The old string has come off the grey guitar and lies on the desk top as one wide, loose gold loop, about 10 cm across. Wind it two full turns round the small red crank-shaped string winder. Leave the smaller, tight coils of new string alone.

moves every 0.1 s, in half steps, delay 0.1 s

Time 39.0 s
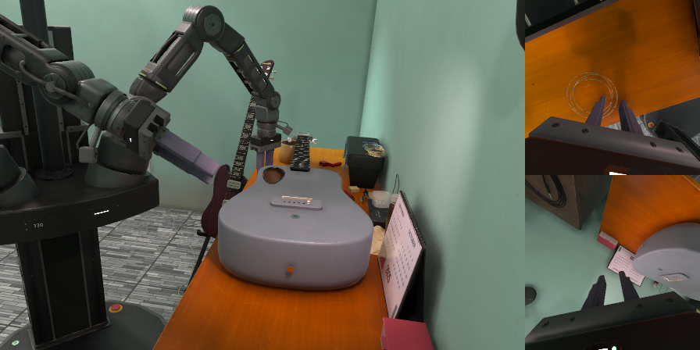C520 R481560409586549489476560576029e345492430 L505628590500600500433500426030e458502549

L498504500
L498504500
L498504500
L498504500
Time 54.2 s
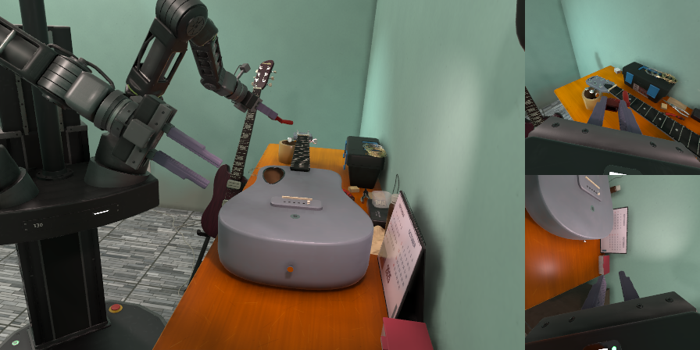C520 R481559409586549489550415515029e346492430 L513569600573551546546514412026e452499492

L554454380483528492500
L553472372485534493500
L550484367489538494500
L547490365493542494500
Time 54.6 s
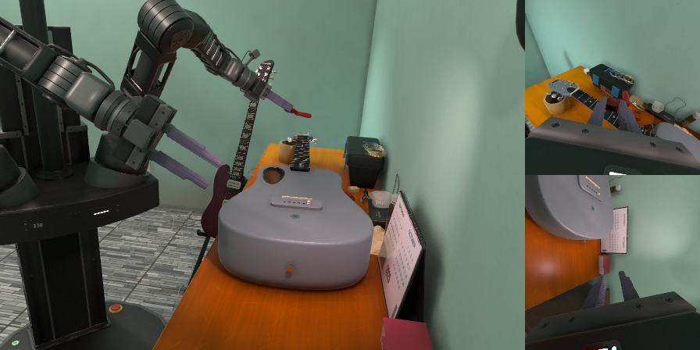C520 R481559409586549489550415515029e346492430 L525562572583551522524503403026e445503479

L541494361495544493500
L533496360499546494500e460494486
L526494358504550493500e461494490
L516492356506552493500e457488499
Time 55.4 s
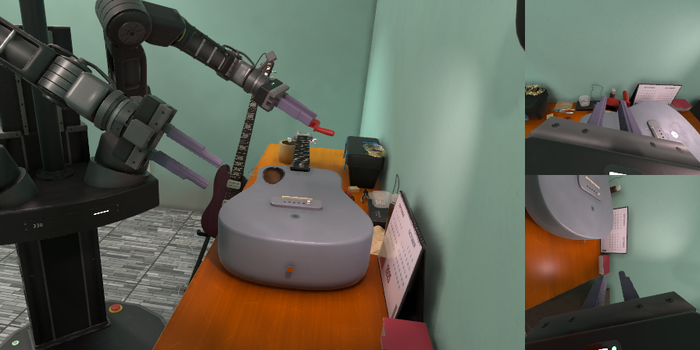C520 R481559409586549489550415515029e346492430 L533558508581544462453509412026e424499476

L481492357494548499500e470466547
L477494356487546503500e481462559
L473496357478544508500e499462571
L470498361471542512500e523468574
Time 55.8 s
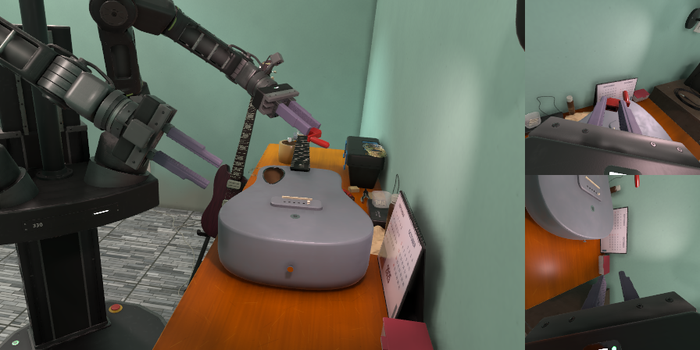C520 R481560409586549489550415515029e346492430 L529557476562540433426501433026e420491487

L466504360468540516500e544468595
L459508363465538521500e566474604
L453510372466538524500
L454510396473532521500
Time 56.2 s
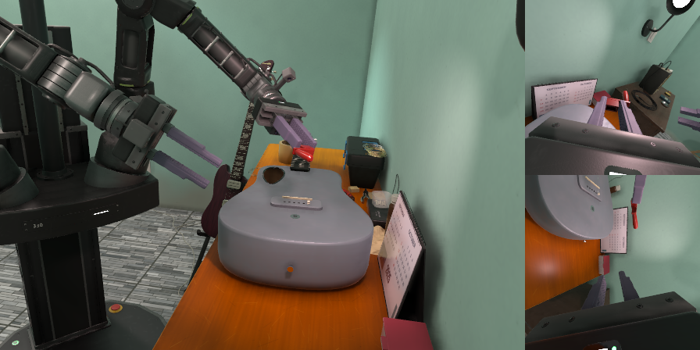C520 R481559409586549489550415515029e345492430 L521559446533528410412475460026e433486508

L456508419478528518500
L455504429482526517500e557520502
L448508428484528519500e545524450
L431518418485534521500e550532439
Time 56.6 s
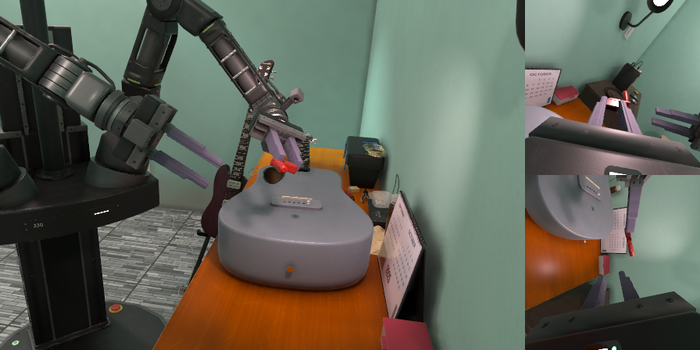C520 R481559409586549489550415515029e345492430 L510562428509517402411458485026e446490509

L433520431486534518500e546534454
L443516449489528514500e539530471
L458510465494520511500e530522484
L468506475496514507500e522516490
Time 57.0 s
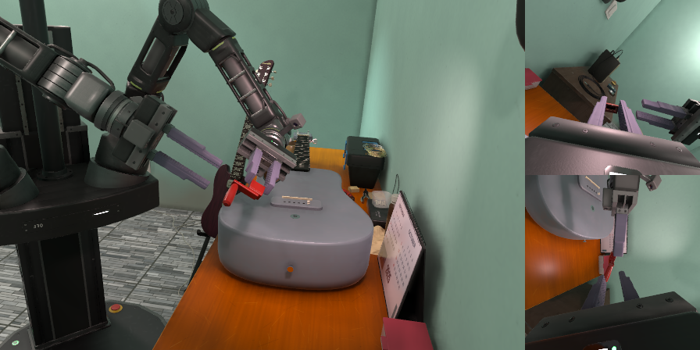C520 R481559409586549489550415515029e345492430 L498566415486509401415447507017e454497502

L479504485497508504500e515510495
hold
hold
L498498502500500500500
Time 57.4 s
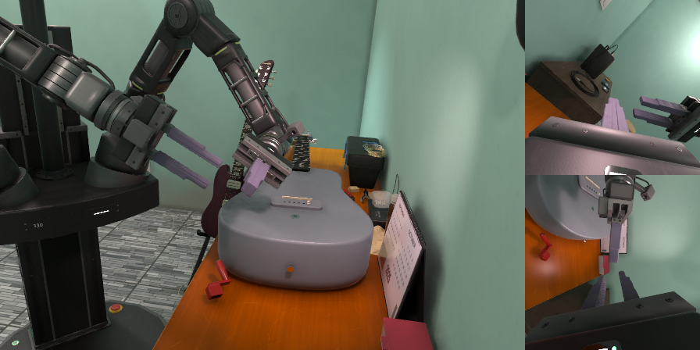C520 R481559409586549489550415515029e345492430 L496566413482507402417446511000e456498501

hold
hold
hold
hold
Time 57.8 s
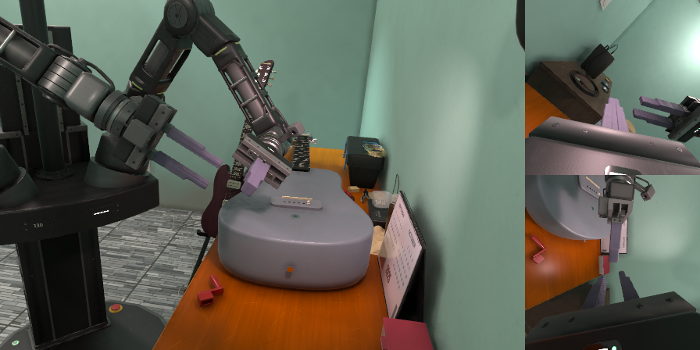C520 R481559409586549489550415515029e345492430 L496566413482507402417446511000e456498501

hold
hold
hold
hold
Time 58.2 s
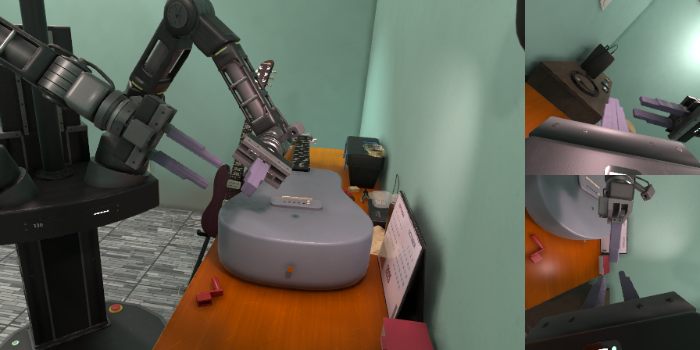C520 R481559409586549489550415515029e345492430 L496566413482507402417446511000e456498501

hold
R488492471498506498500 L498498500500500500540
R476486440498512498500 L498500500500498500540
R468482420498514498500 L492508498504488499540e492490521
R466482409499518496500 L486518497511478498540e483478541
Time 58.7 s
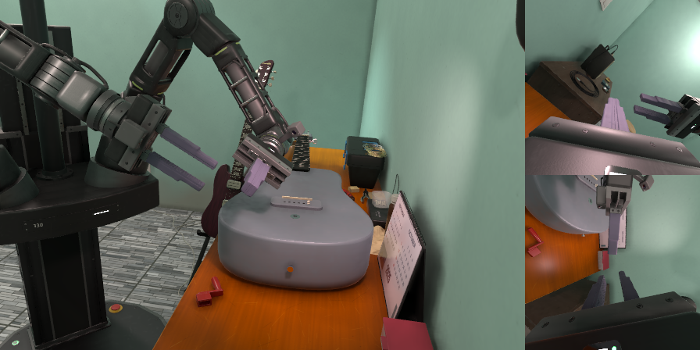C520 R478558400586548484550414512029e342492429 L496567413484508402416446509007e455497503

R461482404499520496500 L482526496519474496532e474472548
R458482406498518498500 L478534496526476493500e467472548
R454482407496518497500 L474536499531480488500
R450482408496520497500 L473538503534484485500
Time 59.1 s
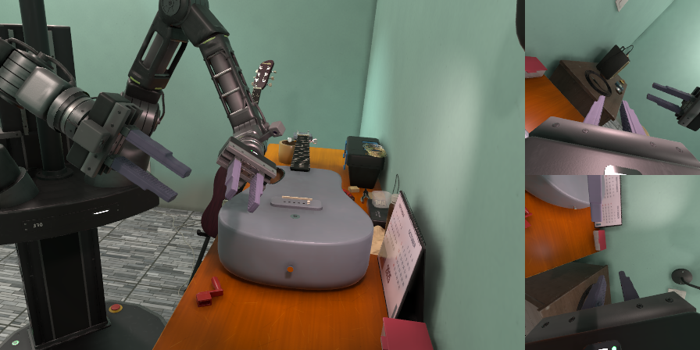C520 R469554379584546471549413506029e338492428 L492574412503524403415450485043e449491514

R447482409496520497500 L473538504538488483500
R448484416498520498500 L473540504543492482500
R458488438498514498500 L472542506545498481500
R473490464498508498500 L472542506545500481500
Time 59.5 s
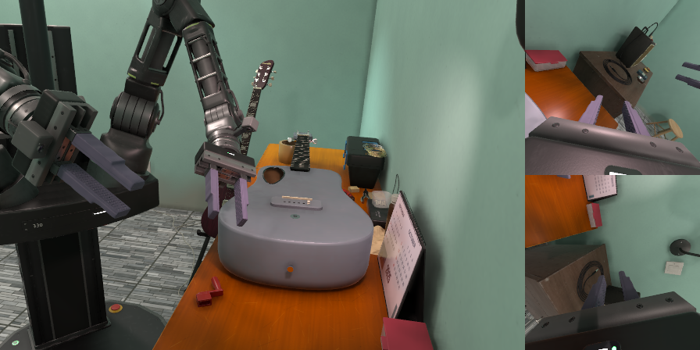C520 R459551359580544459548412501029e335492428 L486583412514550415411469467044e444489521

R485496483 L482530507535500487500
L487520505522502494500
L493516505515502495500
L493514503515502495500e493498482
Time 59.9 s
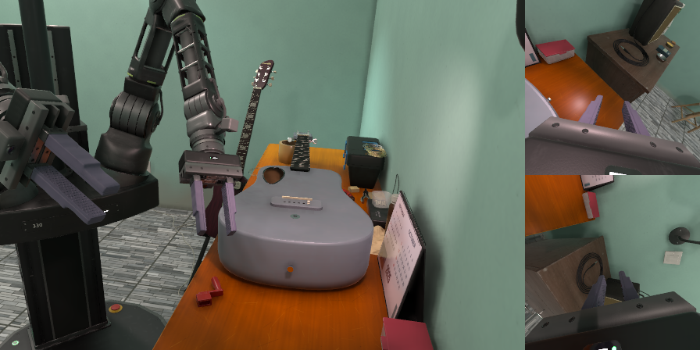C520 R456550356579543457548412500029e334492427 L482589413518567428409484462044e443488520

L492512500513502497500e477494471
L491514502513502497500e462490459
L493512503515500495500e451490453
L491520504524502495500e416492421
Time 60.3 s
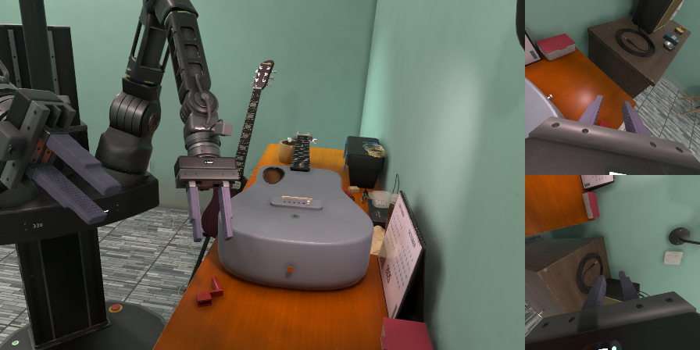C520 R456550356579543457548412500029e334492427 L480593413519574435408491463044e436486512

L485534505536504495500e379506383
L485538505544504497500e372530367
L485550505549504502500
L485560505553504509500
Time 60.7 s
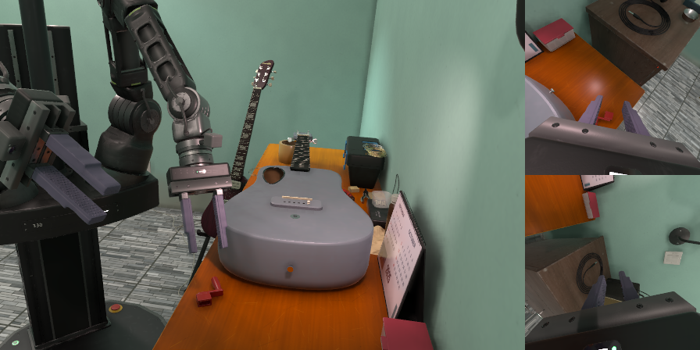C520 R456550356579543457547412500029e334492427 L478600414519589458406503465044e411492485

L491570506556502518500
R500498502 L492568507548498524500
L494552507534496521500
L495530505519498514500
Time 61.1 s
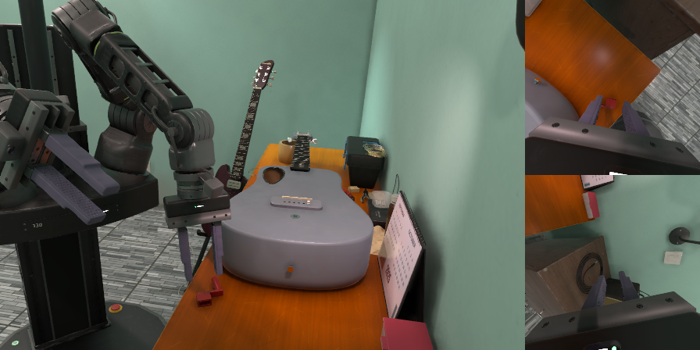C520 R456550355579543457548412500029e334492427 L476615414505600494406503467044e412510463

L495512503
L499500504500500502500
L500498502
hold
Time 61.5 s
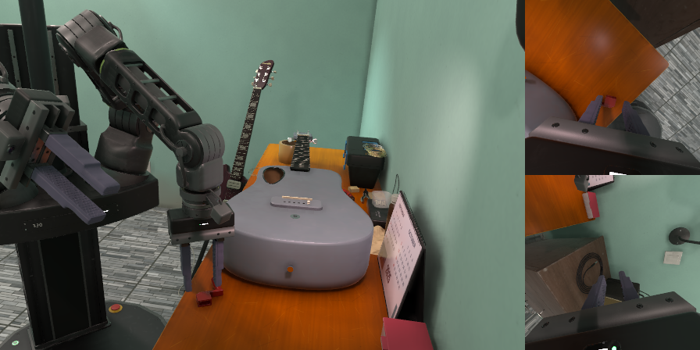C520 R456550356579543457547412500029e334492427 L475618415500600500406500466044e414512461

hold
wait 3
R501498504
L502498502
R501498504
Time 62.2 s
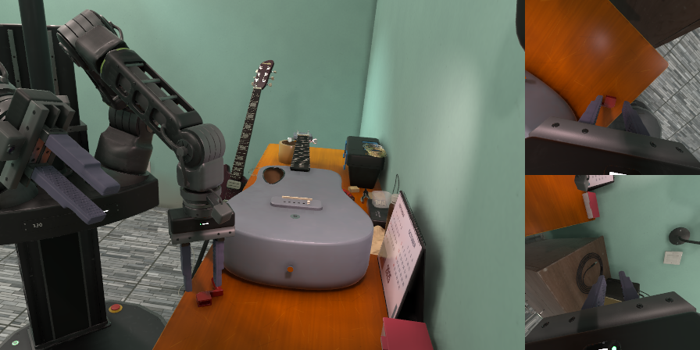C520 R456550356579543457548412500029e334492427 L475618415500600500406500467044e414512461

L500498502
hold
hold
L501510504
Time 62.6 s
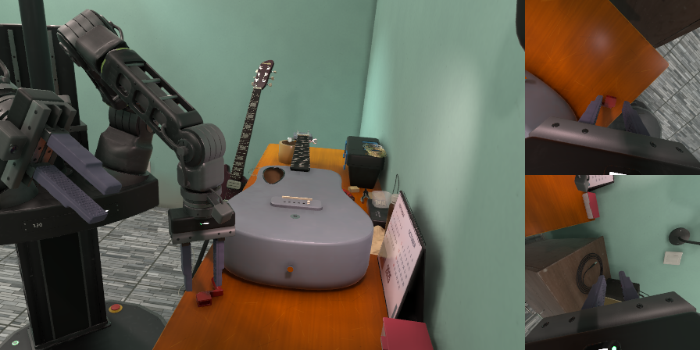C520 R456550356579543457548412500029e334492427 L475618415500600500406500467044e414512461

L504524509
L505534507
L501536504
L499528504
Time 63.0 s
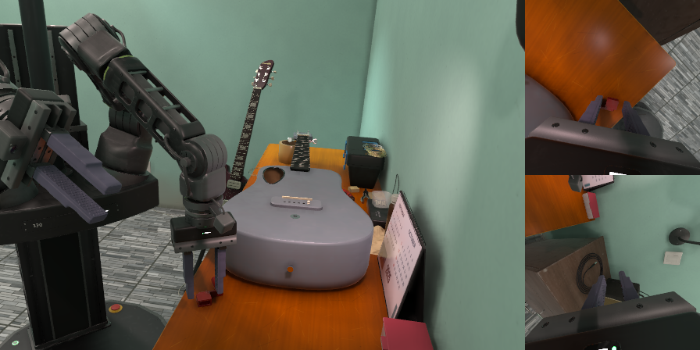C520 R456550356579543457548412500029e334492427 L476625416500600500406500466044e416514459

L500520502
L500514502
L502510500
hold
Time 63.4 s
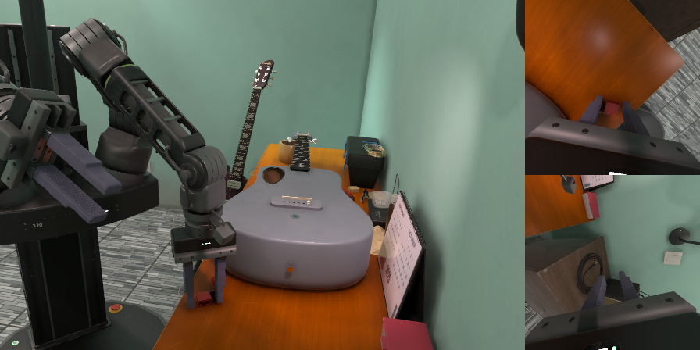C520 R456550356579543457548412500029e334492428 L476629416500600500406500466044e416516458

L500500502
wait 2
L498498502500500500460
L500498502500500500460
L500498502500500500460
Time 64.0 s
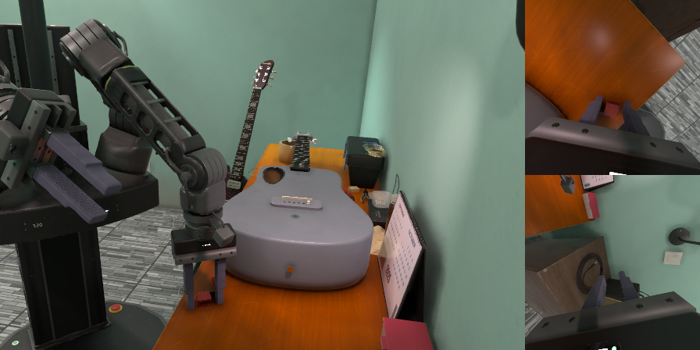C520 R456550356579543457548412500029e334492428 L476629416500600500406500466043e416516458

hold
L500500502500500500466
hold
hold
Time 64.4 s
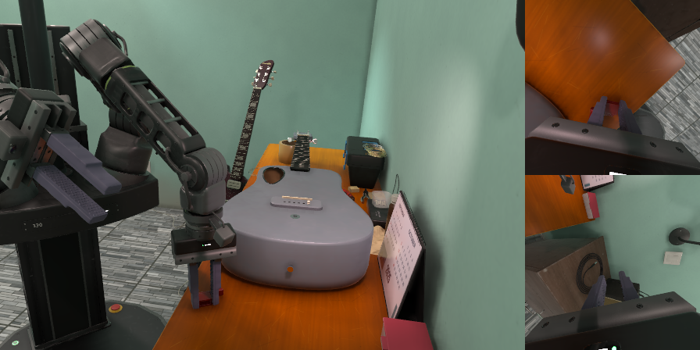C520 R456550356579543457548412500029e334492428 L476629416500600500406500466026e416516458

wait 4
R500498502500500500496 L500486502
L498468500
L496446499
L496434499500496502500
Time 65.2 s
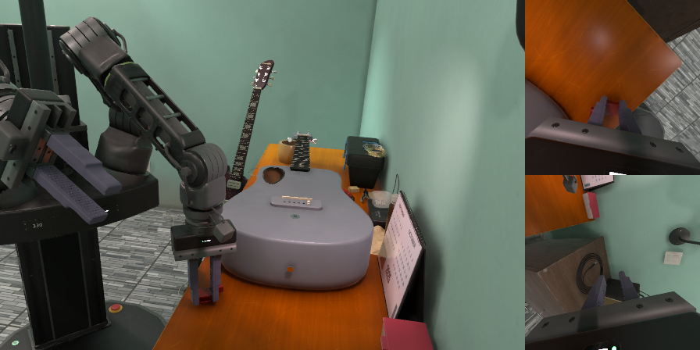C520 R456550356579543457548412500029e334492428 L476624416500600500406500466026e415513460

L498440500494480507500
L500454502491460514500
L502454502487444522500
L502450500486434528500
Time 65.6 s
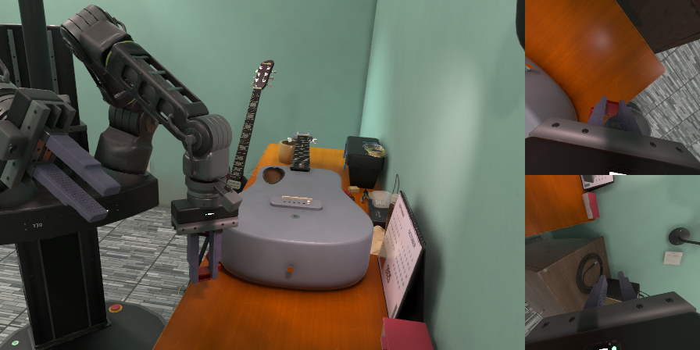C520 R456550356579543457548412500025e334492428 L475612415493600494416491447026e417508465

L504448501490432531500
L508448502491434533500
L510452502493438533500e546478532
L512454502497438532500e558470547
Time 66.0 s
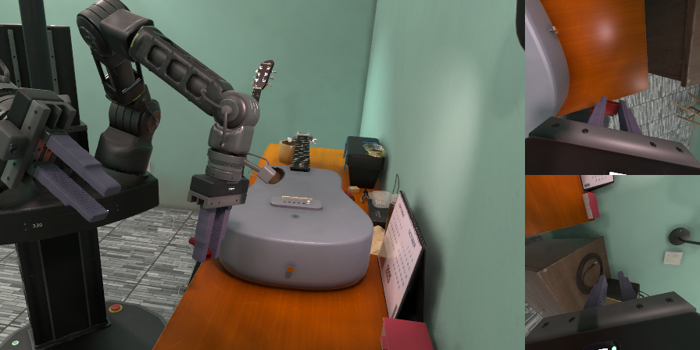C520 R456550356579543457548412500025e334492428 L477600415477595478457470415026e425503471

L512454500499440533500e555474548
L512454500501444533500e548480543
L514458501504446531500e545484540
L516458501506446530500e539488537
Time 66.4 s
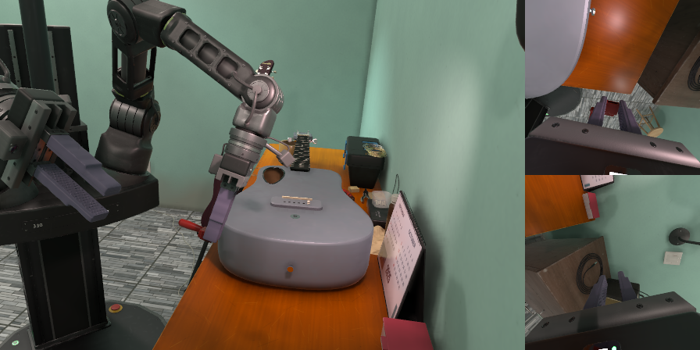C520 R456550356579543457548412500025e334492428 L480590415467588466507466406026e436498481

L514460501508448530500e534494532
R501498506 L514464501510450531500e531498527
R514502530500494500500 L516466499512452531500e530500521
R531506556500488502500 L516468499512454531500e529502518
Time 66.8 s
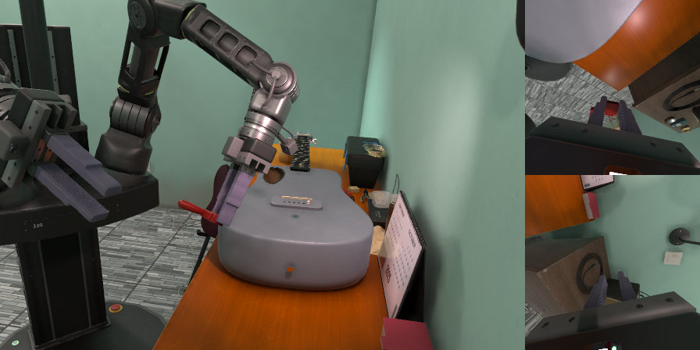C520 R457550357580543457548412500025e334492428 L484582415462582458550479416026e443497487

R544510574502484502500 L515470499514454531500e527502518
R551514590502482502500 L515474499516454530500e523504515
R548514594502482502500 L515476499518456530500e524506513
R544514593502480502500 L513478499518458532500e524508511
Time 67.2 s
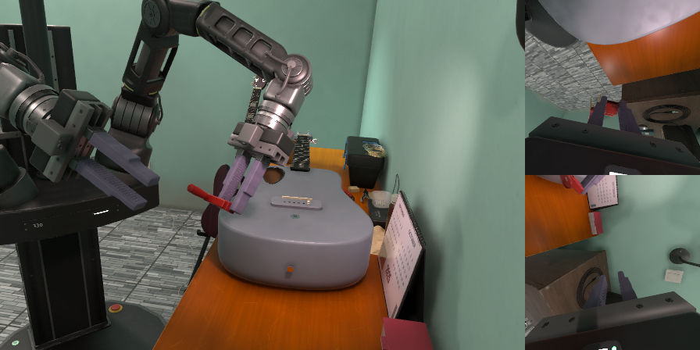C520 R467553374583545468549413506025e338492429 L487576414459578453578504437026e448497491

R541516596504480503500 L511480496518458532500e521508506
R537516596502480502500 L509484496520458531500e521508506
R534514599501480504500 L509488496522460531500e523510507
R529514594501482504500 L507490495520462531500e522512503
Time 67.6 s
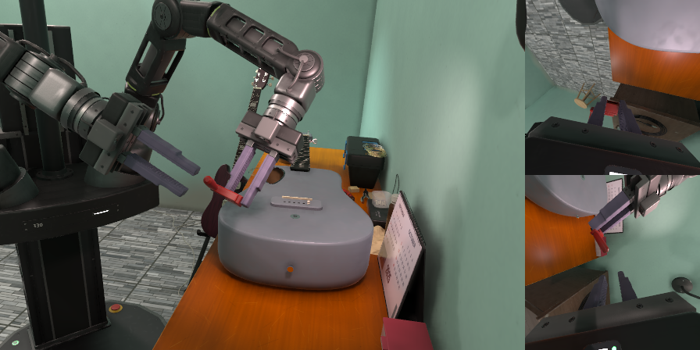C520 R476557395586547481550414512025e343492429 L490572413455575451589532468026e453499493

R520508572502486502500 L505492497515470524500e514510501
R507506542498490502500 L500496498509482516500e512508502
R502502519479484504500
R501498506460476504500 L498498500502498502500
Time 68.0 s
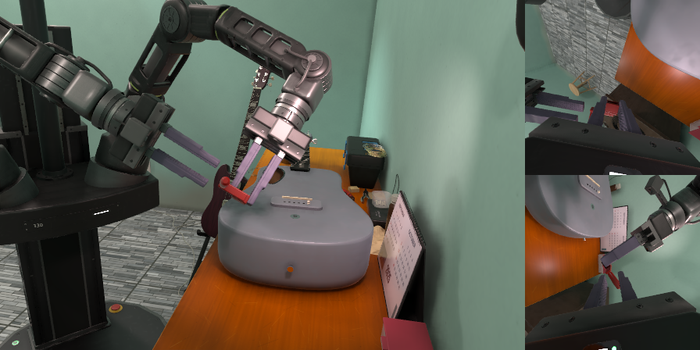C520 R480559409587549489550416520025e345491430 L492571413453572450587549488026e456501494

R498498502458476504500
R496498499466480505500
R498498502481488502500
hold
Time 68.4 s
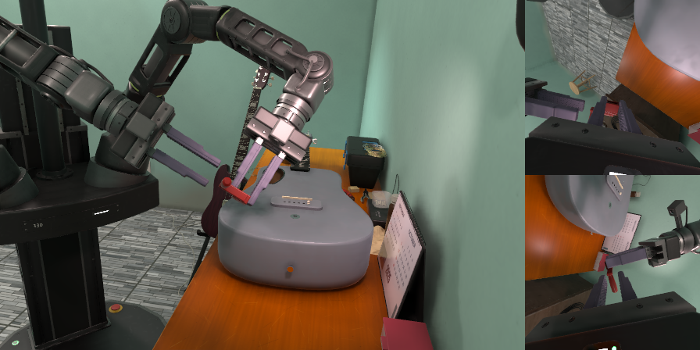C520 R481559409587549490547427550025e345492430 L492571413452572450586549489026e456501493

hold
hold
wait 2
R496498499 L496498501
hold
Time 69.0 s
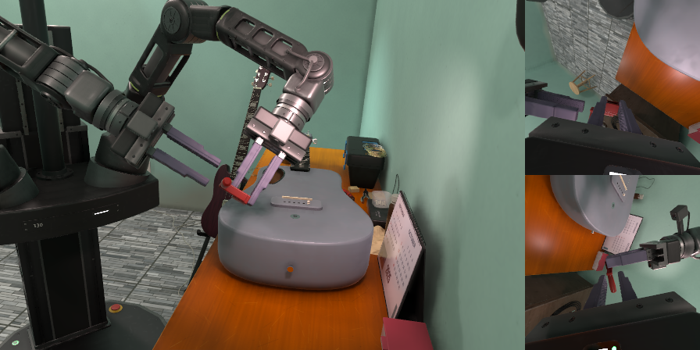C520 R480559409587548490547427550025e344492429 L492571413453572450586549489026e456501493

L496498501
hold
R498498500
hold
L493494503
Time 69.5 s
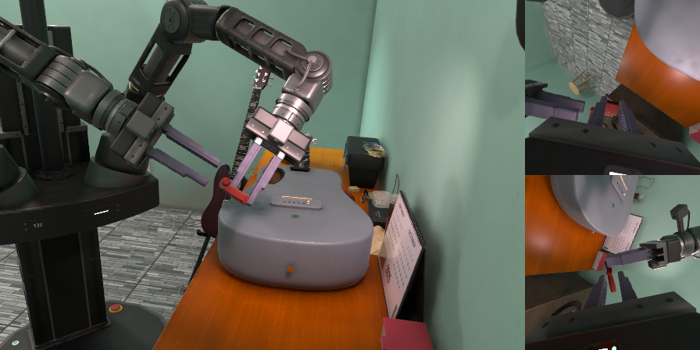C520 R480559409587548490547427550025e344492429 L491571413453572450586549489026e456500494

R498498502 L488486508
L482482508
L476482507
L476484505
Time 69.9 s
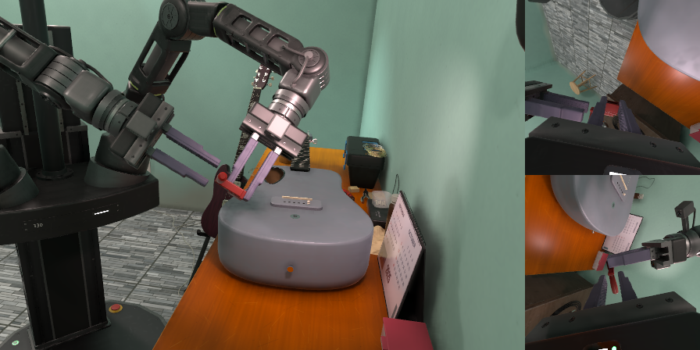C520 R480559409587548490547427550025e344492429 L489569414453572450586549489026e453498497

L479486504
L483488503
L487492501
hold
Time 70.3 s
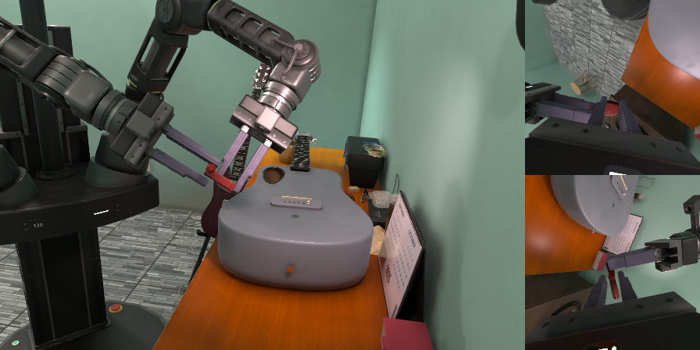C520 R480559409587548490547427550025e344492429 L485566414453572450586549489026e452496499

L496498501
hold
hold
hold
R498498502500500500474
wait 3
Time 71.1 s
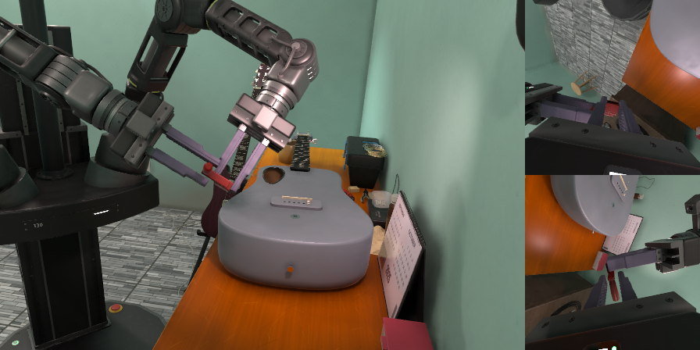C520 R480559409587549490547427550025e344492429 L484566414453572450586549489026e451496499

hold
L498498502
hold
hold
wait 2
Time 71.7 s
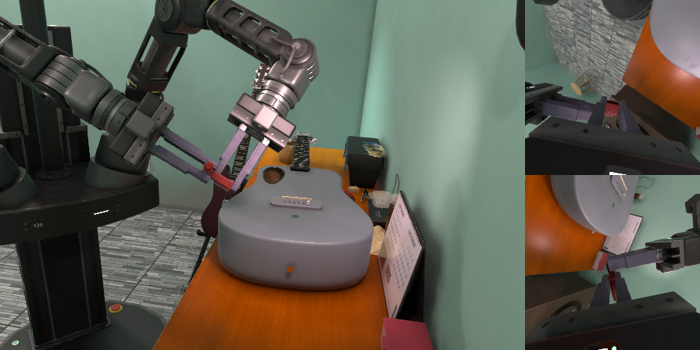C520 R480559409587549490547427550013e344492429 L484566414452572450586549489026e452496499

L498498502500500498514
hold
hold
L498500500500500500500
hold
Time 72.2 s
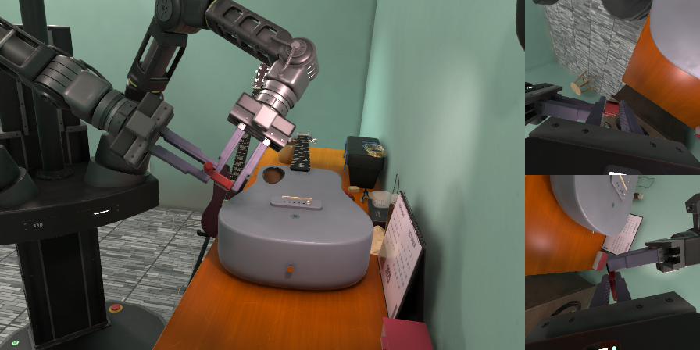C520 R480559409587549490547427550013e344492429 L484566414453573450587549489039e451496499

L498498502
hold
hold
L501494504
L508484512
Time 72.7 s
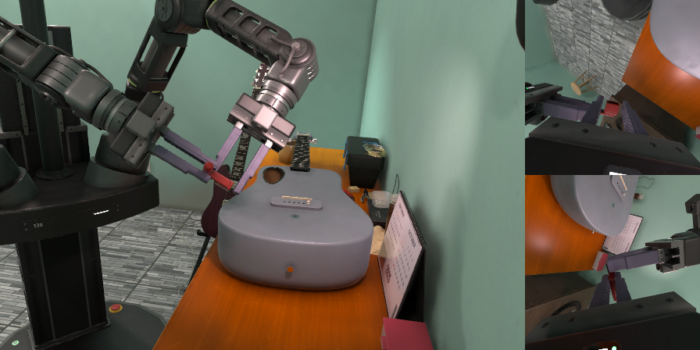C520 R480559409587549490547427550013e344492429 L484566414453572450587549489040e451495499

L515474517e511502517
L520466523e529506537
L530462535498496498500e528502553
L542462552495486495500
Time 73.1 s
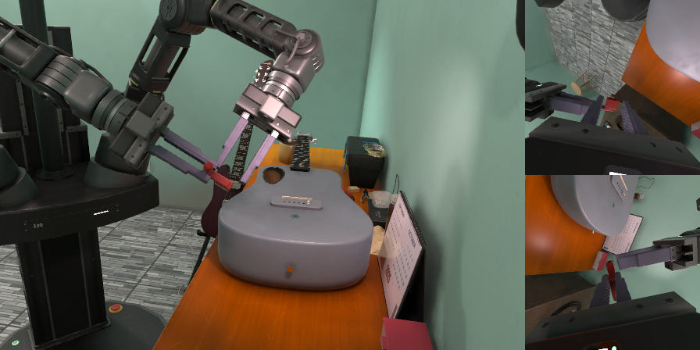C520 R480559409587549490547427550013e344492429 L488560419453573449587549490040e455496507

L551462570493478494500
L557460591491472496500
L557462610488468500500
L550466621487466501500
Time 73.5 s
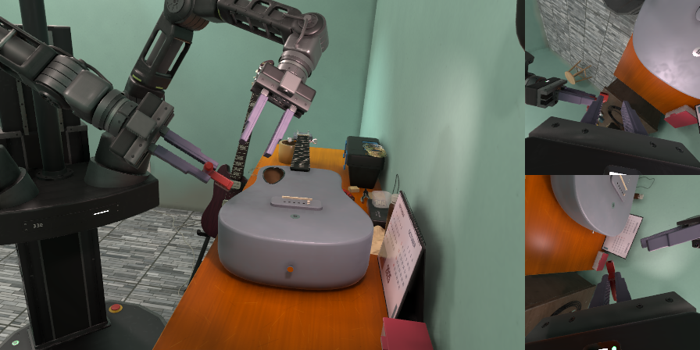C520 R480559409587549490547427550013e344492429 L500551436466570437589545503040e450491524

L543472627485464503500
L535478634482462507500
L528484641478460508500
L519490645476458509500
